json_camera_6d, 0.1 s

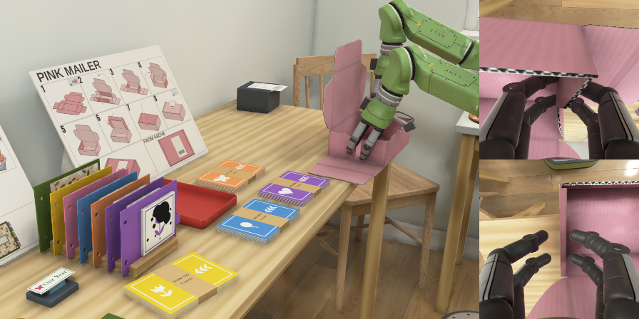R 406 -144 1629, -3 94 34, -49 28 -83, 27, tips 19 -21 145, 18 22 145, -18 22 145, -18 -20 145. L 299 -21 1469, -35 80 49, -46 31 -84, 0, tips 17 7 144, 18 -6 144, -18 -5 143, -18 7 144. Base. Camera 1278, 2 -94 -34
{"right": {"position": [0.406, -0.144, 1.629], "rotation": [0.872, 0.189, -0.452, -0.489, 0.282, -0.825], "gripper": 0.027, "thumb": [0.019, -0.021, 0.145], "index": [0.018, 0.022, 0.145], "middle": [-0.018, 0.022, 0.145], "ring": [-0.018, -0.020, 0.145]}, "left": {"position": [0.299, -0.021, 1.469], "rotation": [0.816, 0.517, -0.257, -0.457, 0.306, -0.835], "gripper": 0.000, "thumb": [0.017, 0.007, 0.144], "index": [0.018, -0.006, 0.144], "middle": [-0.018, -0.005, 0.143], "ring": [-0.018, 0.007, 0.144]}, "base": [0.000, 0.000, 0.000]}

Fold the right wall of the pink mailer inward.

{"right": {"position": [0.411, -0.144, 1.639], "rotation": [0.872, 0.177, -0.457, -0.489, 0.285, -0.824], "gripper": 0.012, "thumb": [0.019, -0.010, 0.142], "index": [0.018, 0.007, 0.141], "middle": [-0.018, 0.007, 0.141], "ring": [-0.018, -0.005, 0.141]}, "left": {"position": [0.299, -0.018, 1.470], "rotation": [0.816, 0.517, -0.258, -0.458, 0.305, -0.835], "gripper": 0.000, "thumb": [0.018, -0.013, 0.132], "index": [0.019, 0.022, 0.126], "middle": [-0.017, 0.023, 0.124], "ring": [-0.017, -0.022, 0.125]}, "base": [0.000, 0.000, 0.000]}
